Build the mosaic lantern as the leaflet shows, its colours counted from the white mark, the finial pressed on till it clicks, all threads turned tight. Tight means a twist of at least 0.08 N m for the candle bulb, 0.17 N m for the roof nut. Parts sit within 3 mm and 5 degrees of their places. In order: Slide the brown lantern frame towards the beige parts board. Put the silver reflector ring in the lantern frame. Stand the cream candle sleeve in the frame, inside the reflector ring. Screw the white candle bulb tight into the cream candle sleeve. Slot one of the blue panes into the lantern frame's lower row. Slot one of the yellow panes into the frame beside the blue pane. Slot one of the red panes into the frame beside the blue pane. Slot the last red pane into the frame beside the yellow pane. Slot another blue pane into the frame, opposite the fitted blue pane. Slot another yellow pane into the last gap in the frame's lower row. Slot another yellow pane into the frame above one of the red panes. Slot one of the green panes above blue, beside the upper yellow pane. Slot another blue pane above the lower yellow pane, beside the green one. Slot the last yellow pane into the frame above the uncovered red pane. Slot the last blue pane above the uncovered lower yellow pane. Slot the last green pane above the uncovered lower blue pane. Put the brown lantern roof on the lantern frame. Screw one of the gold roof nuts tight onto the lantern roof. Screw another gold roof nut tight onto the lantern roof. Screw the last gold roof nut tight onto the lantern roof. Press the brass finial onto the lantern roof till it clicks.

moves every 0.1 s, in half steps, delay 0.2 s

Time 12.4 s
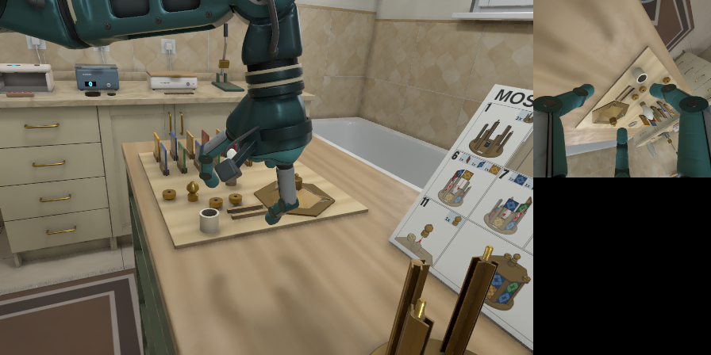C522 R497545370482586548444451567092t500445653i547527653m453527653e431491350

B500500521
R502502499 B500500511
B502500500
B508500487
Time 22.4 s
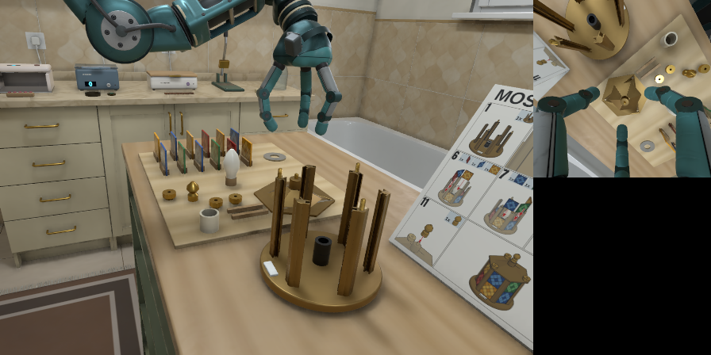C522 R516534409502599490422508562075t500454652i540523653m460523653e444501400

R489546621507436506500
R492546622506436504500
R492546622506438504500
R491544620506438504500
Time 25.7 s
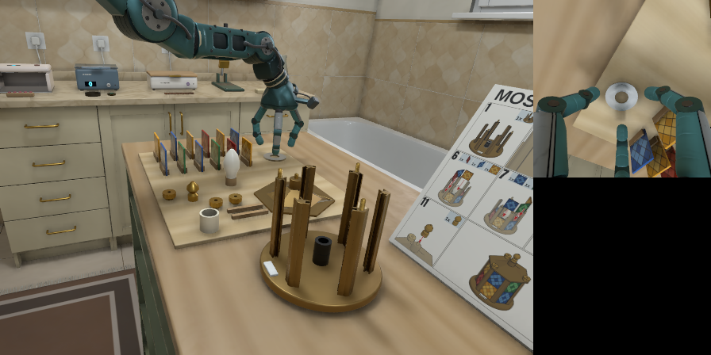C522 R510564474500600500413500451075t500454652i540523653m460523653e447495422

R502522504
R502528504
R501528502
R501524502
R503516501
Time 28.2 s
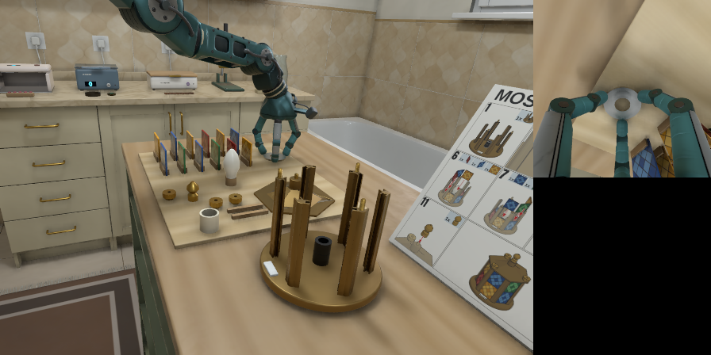C522 R510570475500600500413500451048t500469653i529517653m472516653e449491424

R501496502t500507499i491495498m508495498
R503494501t500507499i491495498m508495498
R503494501t500507498i490494497m510494497
Rt500508497i489494496m511494496
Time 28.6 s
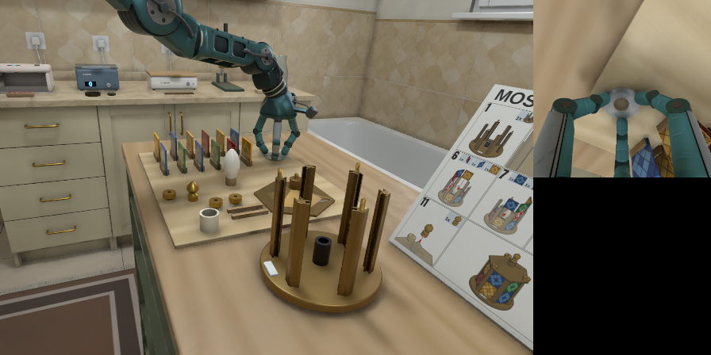C522 R510569475500600500413500451042t500472652i526515652m475515652e449492423

Rt500509496i488493495m512493495
Rt500510496i487492495m513493495
Rt500511496i486492494m514492494
Rt500512496i485491494m515491494
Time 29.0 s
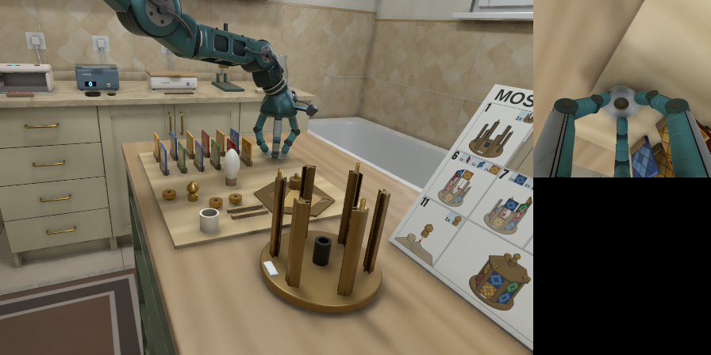C522 R510569474500600500413500451042t500472652i526515652m475515652e448493423

R501492502t500513495i484491493m516491493e498490501
R501478502i483490492m517490492e498476501
R501470502t500514494i482489491m518489491e498466501
R501476502t500515494i480489491m519489491e498472501
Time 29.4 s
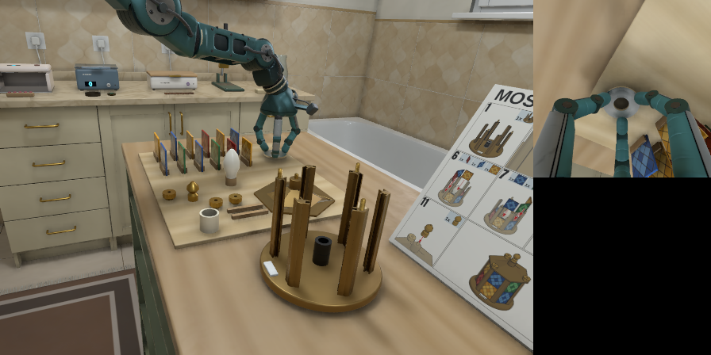C522 R510566475500600500413500451042t500472652i526515652m475515652e448491423

R501488502t500516493i479488490m520488490e498486501
Rt500517493m522488489e498498501
R503504501t500518493i477487489m523487489
Rt500519492i476486488m524486488
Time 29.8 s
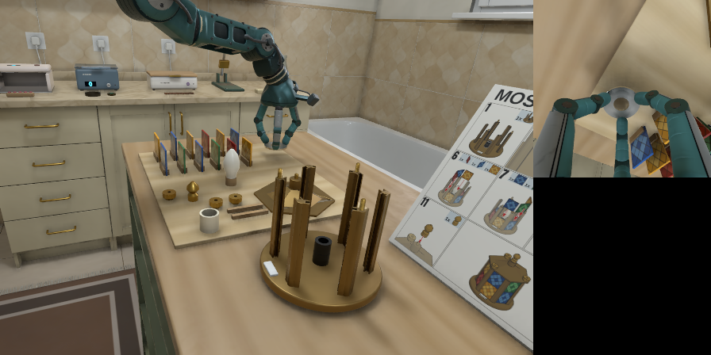C522 R510562475500600500413500451041t500472652i526515652m475515652e448487423

hold
R501502497t500520491i474485486m526485486
R503496481499506498500
R507488458500512500500
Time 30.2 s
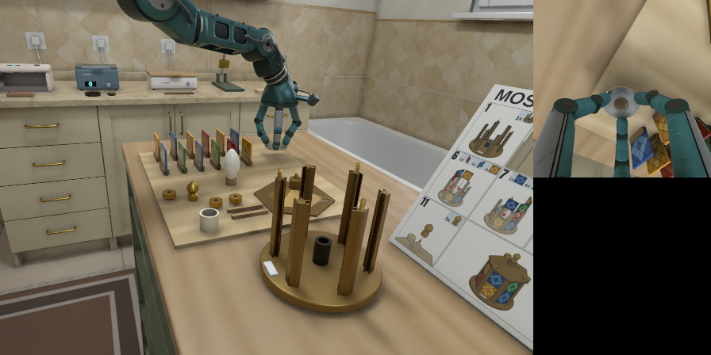C522 R510562474500600500413500451041t500472652i526515652m475515652e448487423

R510478431500518500500
R513470410500522500500
R514466393500528500500
R516462381498532501500
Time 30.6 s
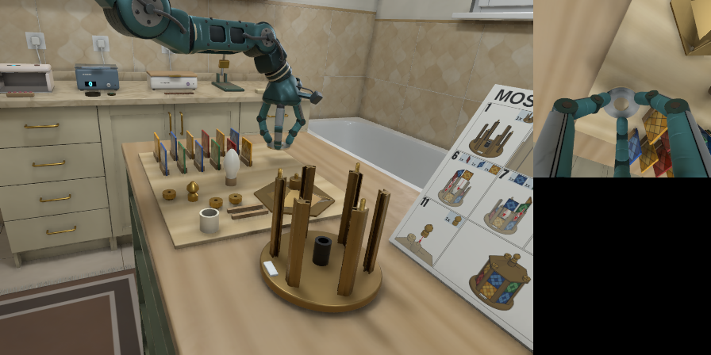C522 R512558462501600500408501462041t500472652i526515652m475515652e444496414

R517458374498534501500
R518456371498534501500
R519456367499534503500
R521456366499534503500
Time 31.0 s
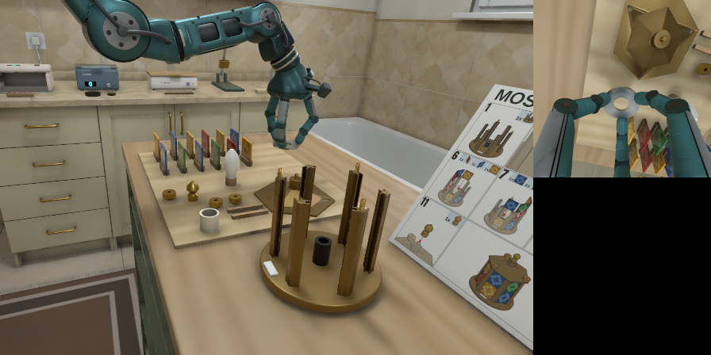C522 R515549437501600500401501484041t500472652i526515652m475515652e440503401

R520456364498534501500
R520456364498536501500
R518456365498536501500
R521456366498536501500
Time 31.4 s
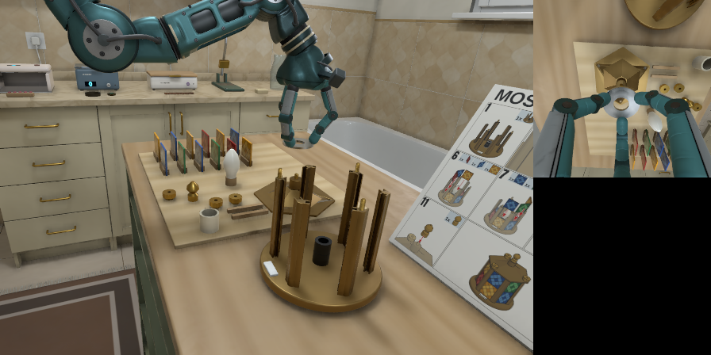C522 R519539409500600501400500509041t500472652i526515652m475515652e441505392

R521456366498534501500
R521458366498534501500
R519466367498534501500
R516480377500534500500
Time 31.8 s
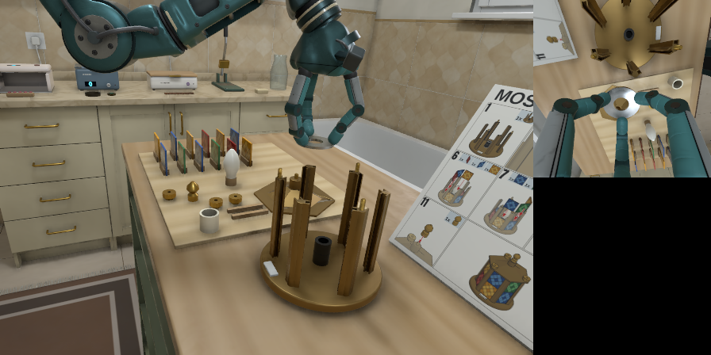C522 R523530381500600500406500533041t500472652i526515652m475515652e447502383

R512514404500526500500
R509546438498516501500
R504566472
R501568493
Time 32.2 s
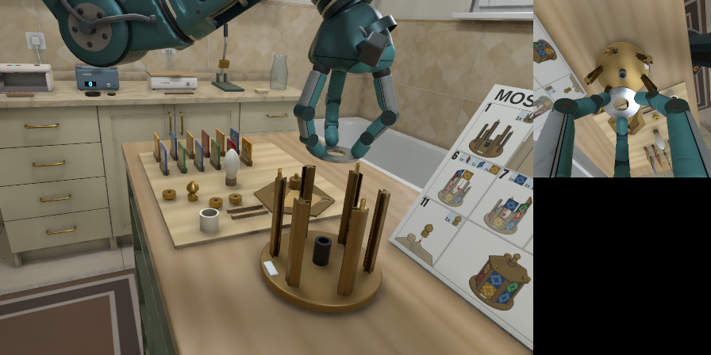C522 R525531360500600501414499550041t500472652i526515652m475515652e450500375

R499568503
R499568503
R500570500
R502566499
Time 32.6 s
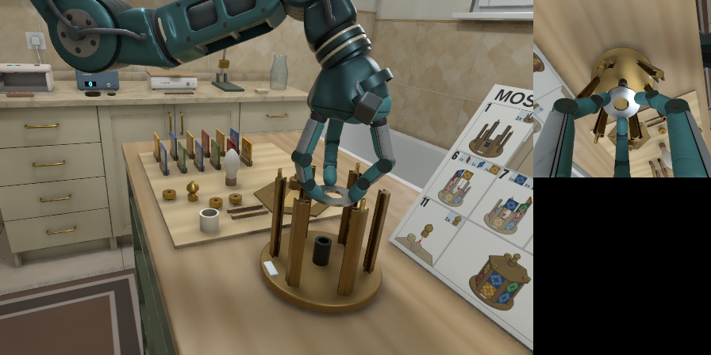C522 R525545360499600500414499551041t500472652i526515652m475515652e446503375

R500556500
R498544501
R500528500
R500516500
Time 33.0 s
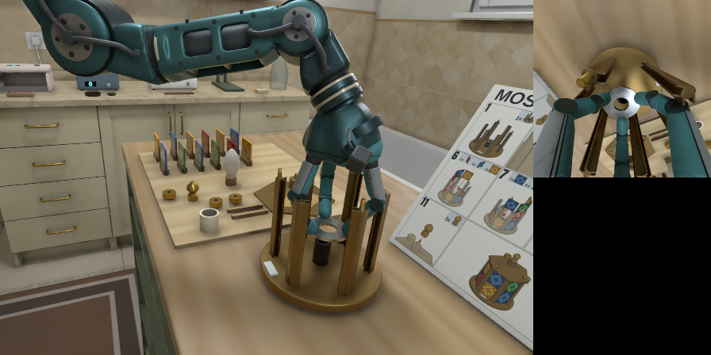C522 R525556360500600500414500551041t500472652i526515652m475515652e445503375

hold
hold
hold
hold
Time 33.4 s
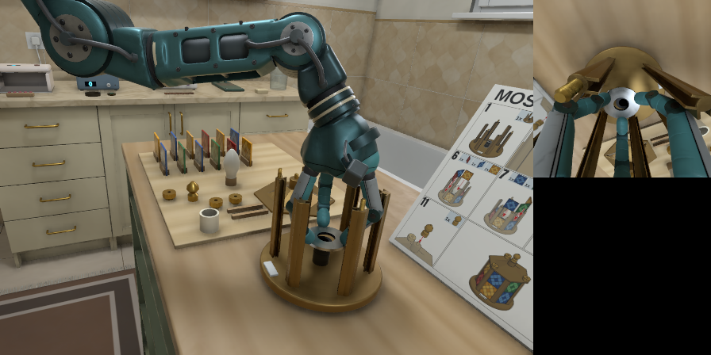C522 R525558360500600500414500551041t500472652i526515652m475515652e445504375

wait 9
R498502501500502500500
R494502502502502499500
R494506502
R498512501
R500516500
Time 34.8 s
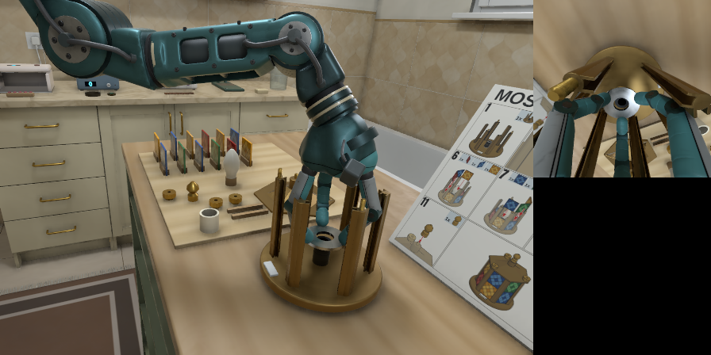C522 R525558360500600501414500551041t500472652i526515652m475515652e444504375

R502516499
hold
hold
hold
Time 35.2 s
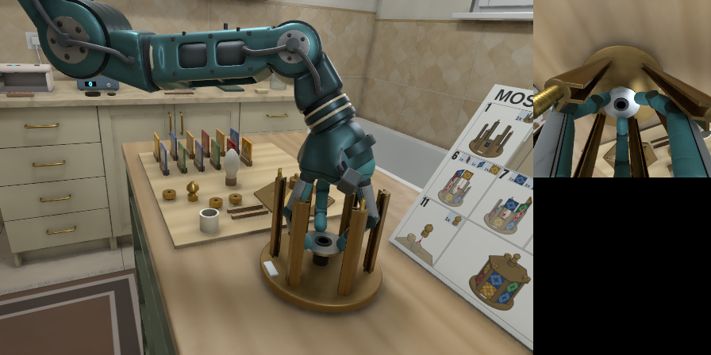C522 R525561360500600501414500551041t500472652i526515652m475515652e444504375

R499522503
R499542503
R498544501
R502528499
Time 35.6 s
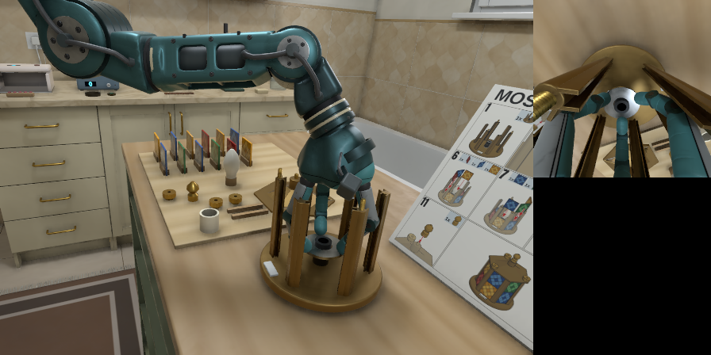C522 R524564360500600501414500551041t500472652i526515652m475515652e444504375

R502514499
hold
hold
Ri475486487m525486487
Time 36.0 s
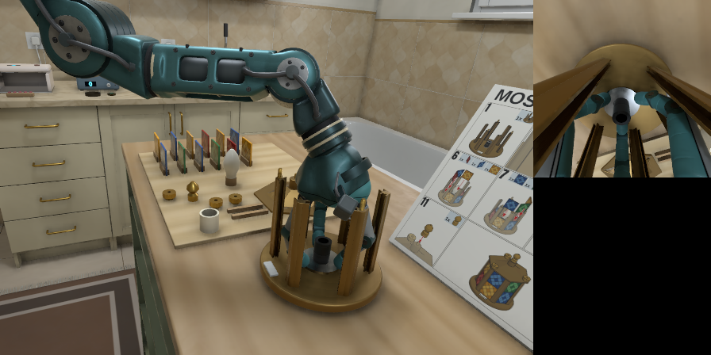C522 R525568360500600501414500551041t500472652i526515652m475515652e444504375

Rt500514494i482489491m518489491
Rt500502498i495497497m505497497
Rt500494500i504502500m496503500
Rt500492501i506503500m494503500
Rt500492502i507504501m493504501
Rt500496501i504502501m496502501
Rt500499500
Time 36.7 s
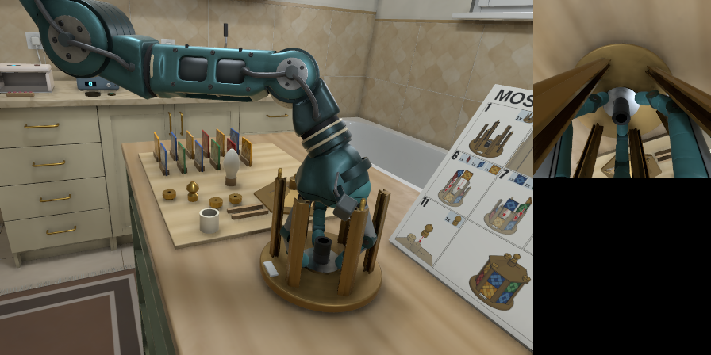C522 R525568360500600501414500551050t500466652i529517652m471517652e444504375

R500498500t500501500
R500476500
R500450500
R500426500
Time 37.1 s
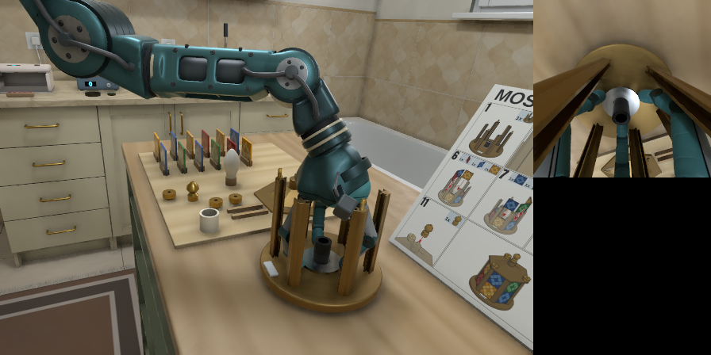C522 R525567360500600501414500551056t500464653i531518653m469518653e444504375

R500416500
R500408500
R500408500
R499408503
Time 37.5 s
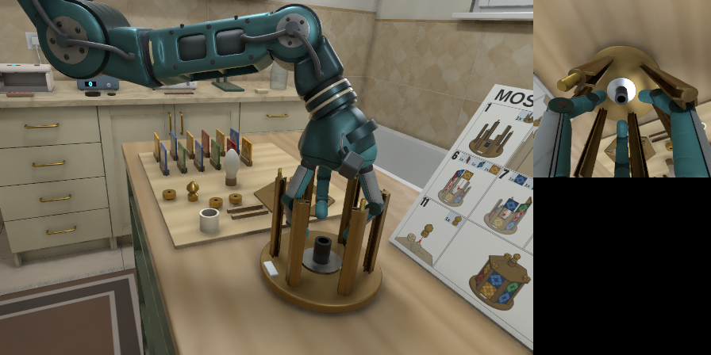C522 R524551360501600501414500551055t500465653i531518653m469518653e444504375

R490416508
R459444526498496501500
R428476545498494501500
R404510557501492502500
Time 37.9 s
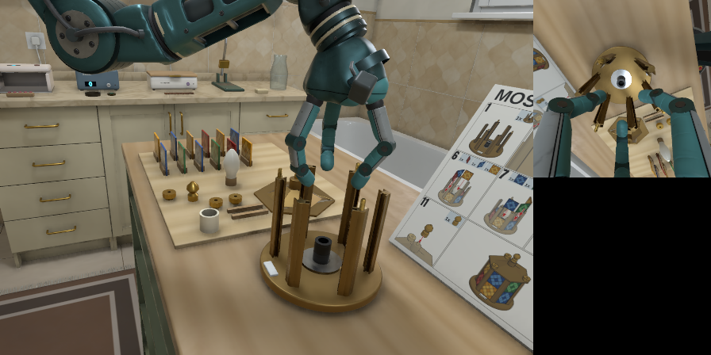C522 R523533361501600501414501551055t500465653i531518653m469518653e445503376

R395532560501492502500
R393552555
R396564547499494503500
R403576538
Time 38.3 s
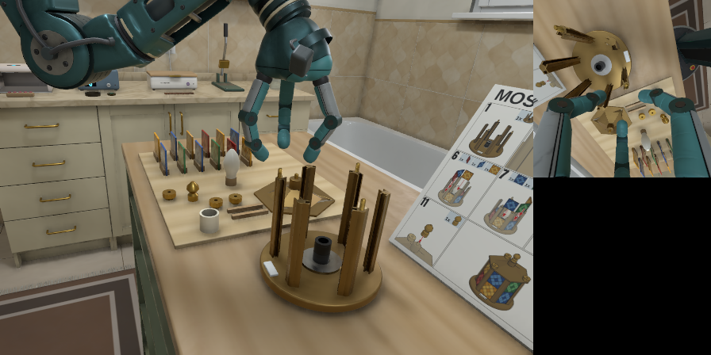C522 R503535373501600500412501547055t500465653i531518653m469518653e427512380

R413582531501496502500
R437580521
R464572513
R486554503
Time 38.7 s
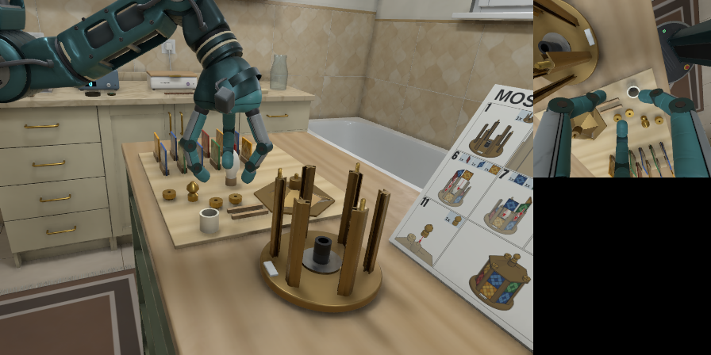C522 R484550380500600500410500544055t500465653i531518653m469518653e405515380

R496534502
R500516500
hold
hold
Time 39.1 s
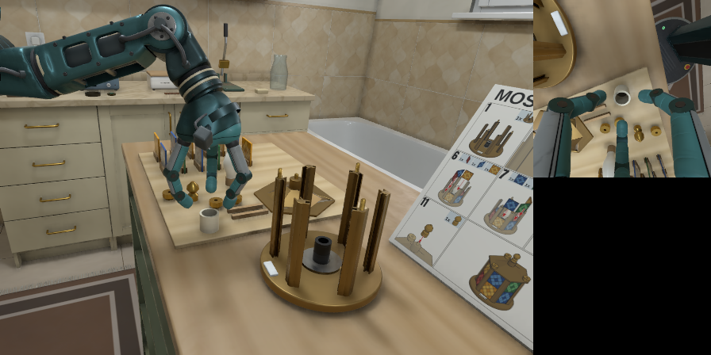C522 R481559381500600500410500544055t500465653i531518653m469518653e401515380

R500502500
hold
hold
R501524502t500502499i498499499m502499499
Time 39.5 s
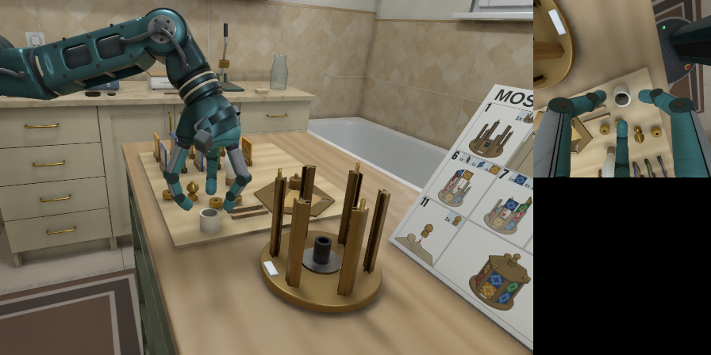C522 R481559381500600500410500544055t500465653i531518653m469518653e401515380

R502542504t500507498i491495498m509495498
R499544503500498500500t500503500i498499500m502499500
R501532502t500505499i494497499m506497499
R500518500t500498501i502501501m498501501
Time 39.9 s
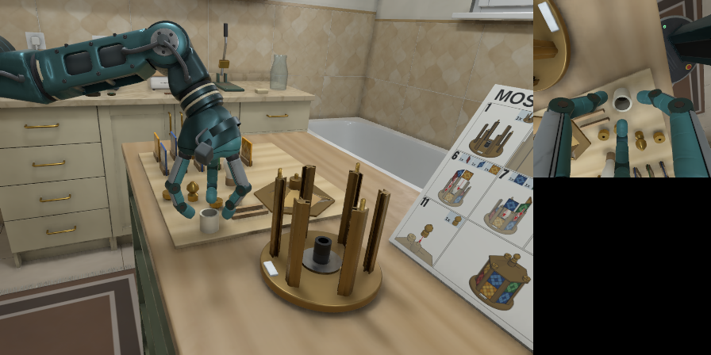C522 R481565381500600500410500543045t500469652i526515652m474515652e401515380

R500508500
hold
hold
hold
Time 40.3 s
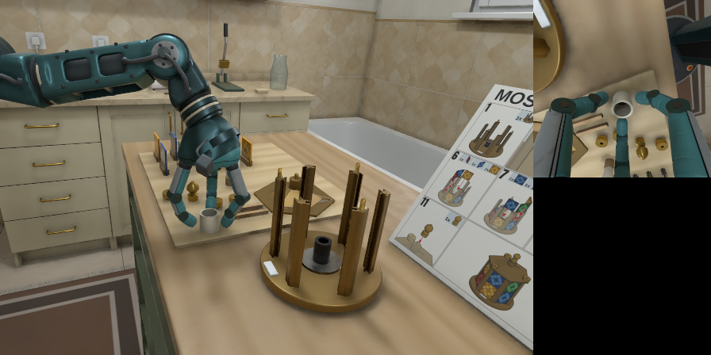C522 R481567381500600500410500543048t500468652i528516652m472516652e400515379

Rt500505500i496498500m504497500
hold
Rt500505500i496498500
Rt500505500i496498500m505497500
Rt500505500i496498500
Rt500505500i496498500m504497500
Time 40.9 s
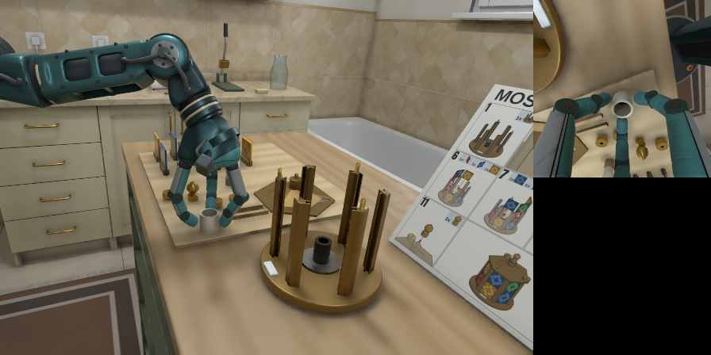C522 R481567381500600500410500543039t500473652i524514652m476514652e400515379

Rt500505500i496498500m505497500
Rt500505500i496498500
Rt500501500i498499500m501500500
Rt500506497i492496496m508495496
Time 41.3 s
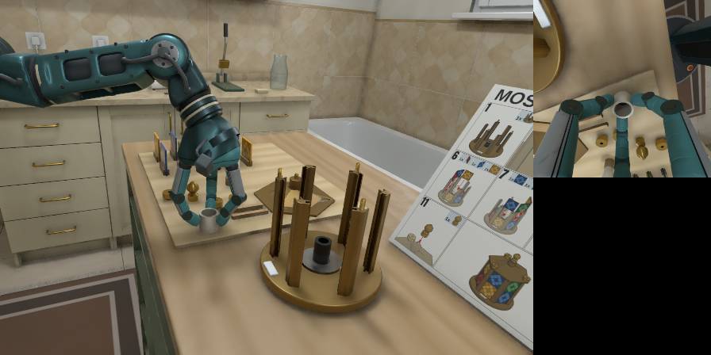C522 R481567381500600500410500543028t500479653i521512653m481511653e400515379

Rt500512494i485491492m516491491
Rt500517492i479488488m521488488
R504486498
R507454497t500515493
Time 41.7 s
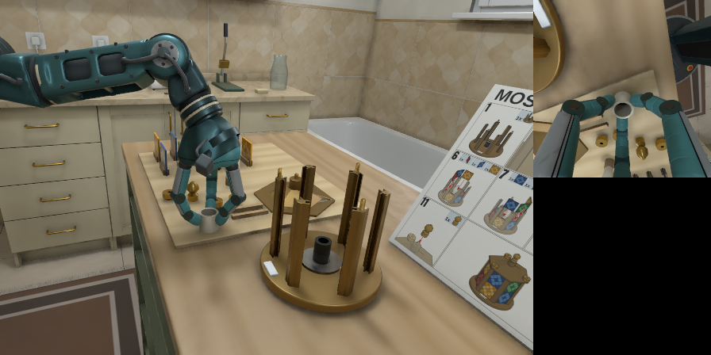C522 R481567381500600500410500543025t500480652i519511652m482510652e400515379

R527424493500502500500
R555406486500504500500
R579402476500504500500
R594406470501504502500
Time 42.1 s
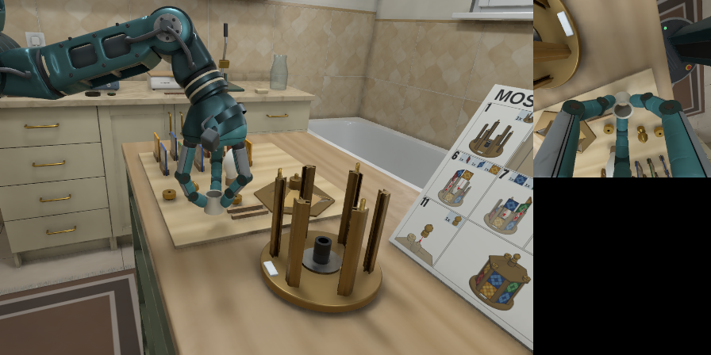C522 R487553380501600500410500544025t500480652i519511652m482510652e408515380

R598414466501506502500
R601418461500506500500
R599426451500506500500
R599438440500506500500
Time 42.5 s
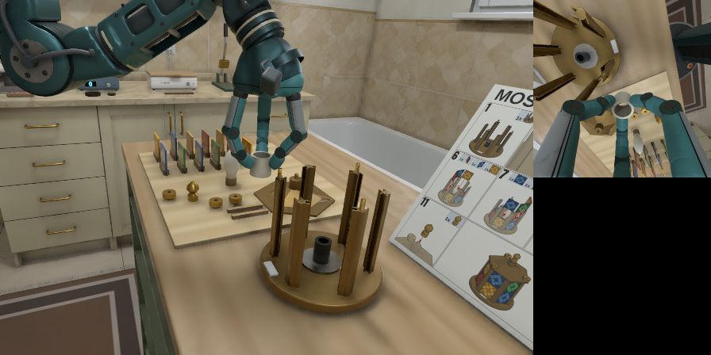C522 R507534373500600501412500548025t500480652i519511652m482510652e433509380

R583468440
R561508453497504499500
R534542471
R513562490
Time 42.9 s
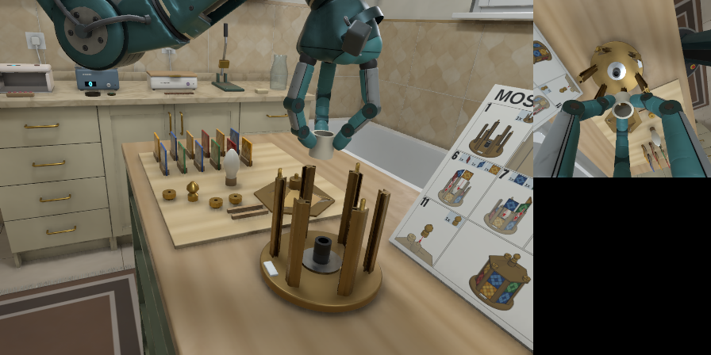C522 R524527361499600501414499551025t500480652i519511652m482510652e450500375

R500570500
R497570503
R500568500
R500568500
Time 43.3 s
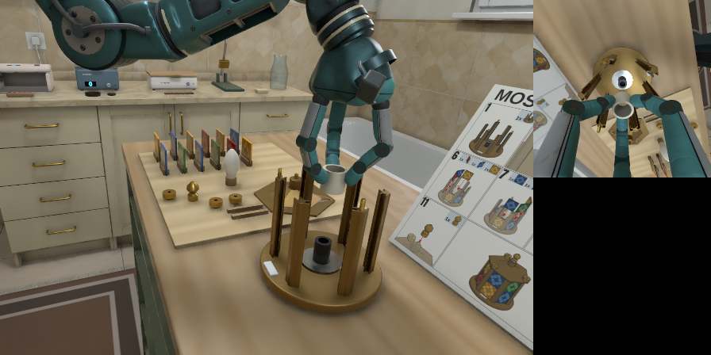C522 R525540360499600500414500551025t500480652i519511652m482510652e447502375

R500562500
R500552500
R500536500
R500522500
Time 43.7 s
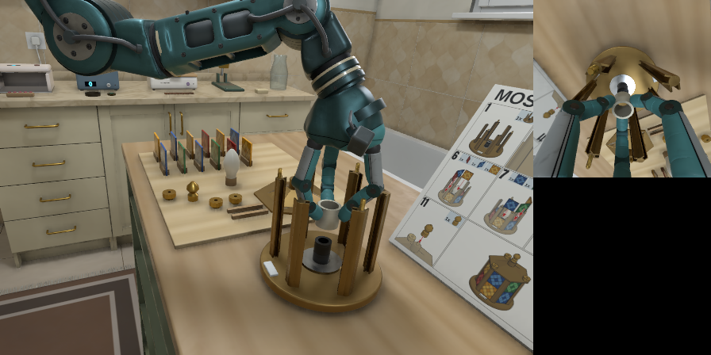C522 R525552360499600500414500551025t500480652i519511652m482510652e445503375

R500510500
hold
R500502500
hold
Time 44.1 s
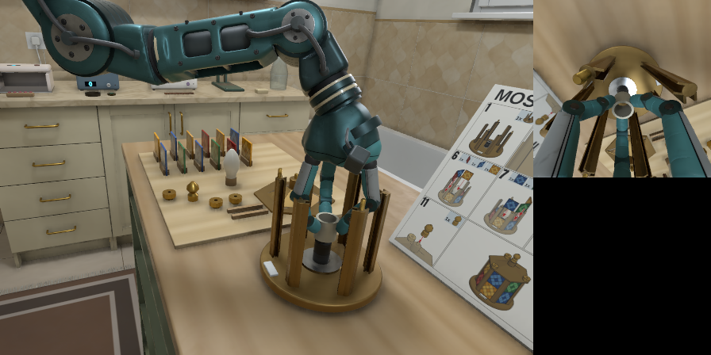C522 R525555360500600500414500551025t500480652i519511652m482510652e445503375

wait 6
R500504500
R499506498
R499510498
R499514498
R500516500
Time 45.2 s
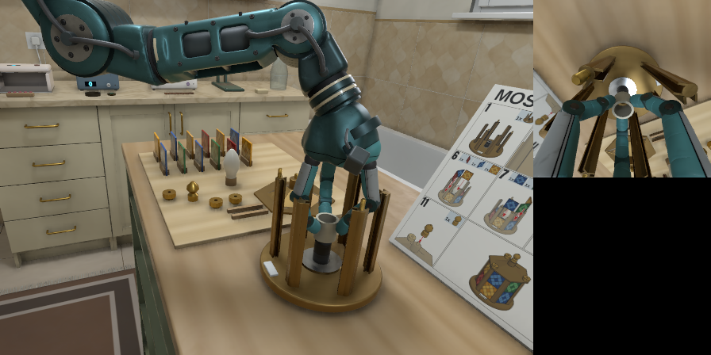C522 R525555360500600500414500551025t500480652i519511652m482510652e445504375

R500516500
hold
hold
hold
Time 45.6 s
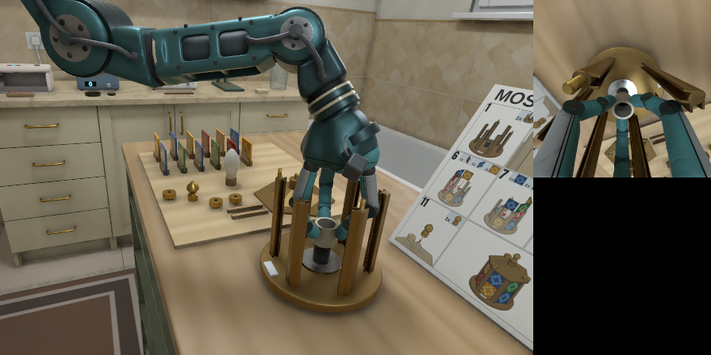C522 R525557360500600500414500551025t500480652i519511652m482510651e444504375

R501502502m518489490
R501494502498498501500
R501488502
R498494501
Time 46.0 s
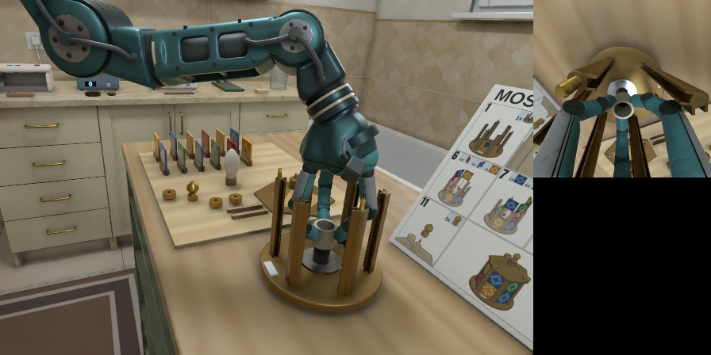C522 R525557360500600500414500551025t500480652i519511652m482510652e444504375

hold
R500508500
R502514499
R502518499
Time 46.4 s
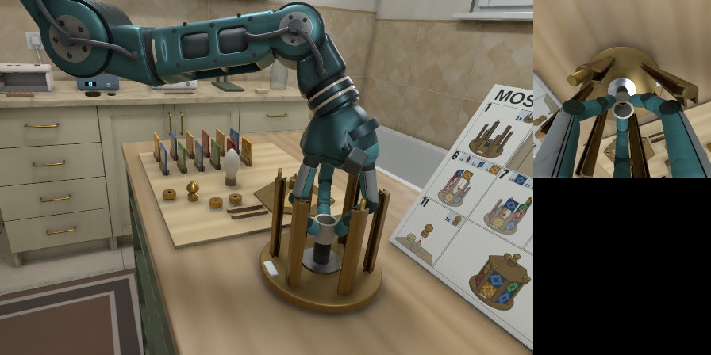C522 R525555360500600499414501550025t500480652i519511652m482510652e444504376

hold
R500506500
hold
hold
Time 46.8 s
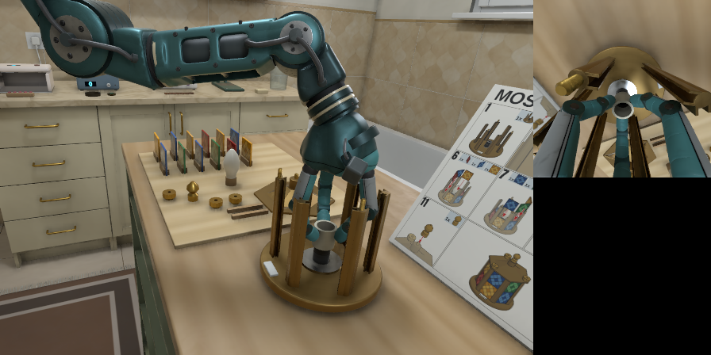C522 R525558360500600499414500550025t500480652i519511652m482510652e444504376

R500520500
R500538500
R500538500
R500526500
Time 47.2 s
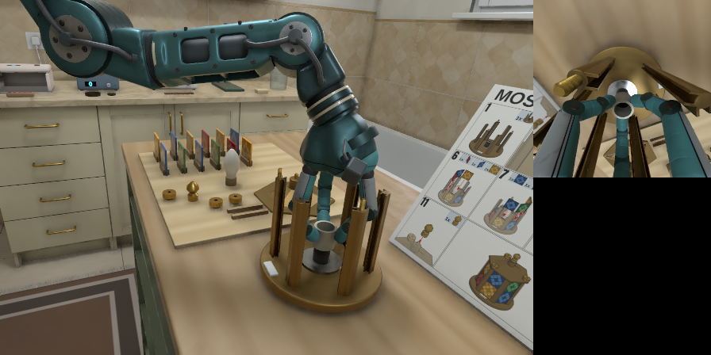C522 R525560360500600499414500550025t500480652i519511652m482510652e444504376

R500514500
hold
hold
Rt500508497i490494496m510494496
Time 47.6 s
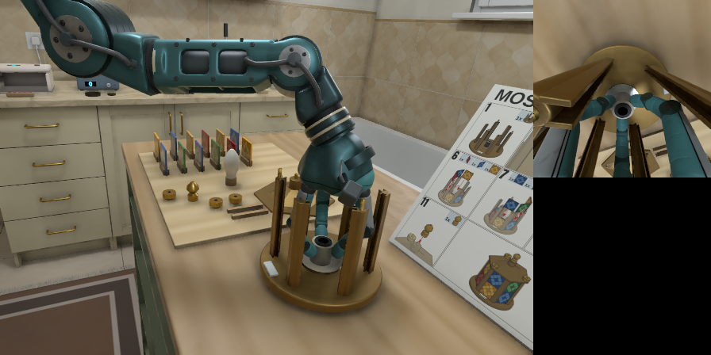C522 R525564360500600499414500550025t500480652i519511652m482510652e444504376

Rt500501500i499500500m501500500
Rt500499500i501500500m499500500
Rt500498500i501501500m499501500
Rt500498499i501501499m499501499
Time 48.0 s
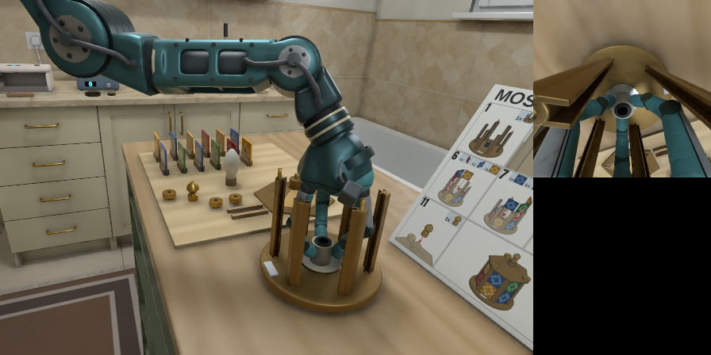C522 R525564360500600499414501550029t500478653i520512652m480511652e444504376

Rt500497500i502501500m498501500
Rt500491500i508504500m492505500
Rt500490500i508505500m491505500
Ri506503500m493504500
hold
